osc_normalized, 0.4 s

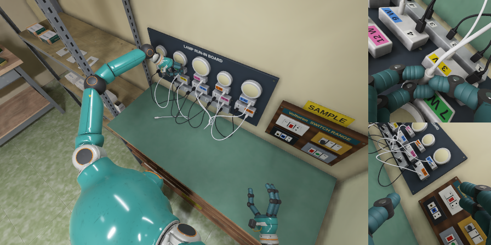R 381 -367 259, 80 60 7, 27 -46 85, 79, tips 0 -48 146, 12 47 147, -12 48 147. L 705 289 283, 48 -41 -78, -37 71 -60, 0, tips 0 8 129, 12 -13 131, -12 -1 128. Base. Camera 93 -286 1024, 40 39 -83, 61 -79 -7

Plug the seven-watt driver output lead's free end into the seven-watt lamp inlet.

[0.000, 0.000, 0.000, 0.000, 0.000, 0.000, -0.26, 0.000, 0.000, 0.000, 0.000, 0.000, 0.000, 0.000, 0.000, 0.000, 0.038, 0.001, 0.004, 0.007, -0.052, 0.045, 0.99, 0.000, 0.000, 0.000, 0.000, 0.000, 0.000, 0.000, 0.000, 0.000, 0.000, 0.000, 0.000]
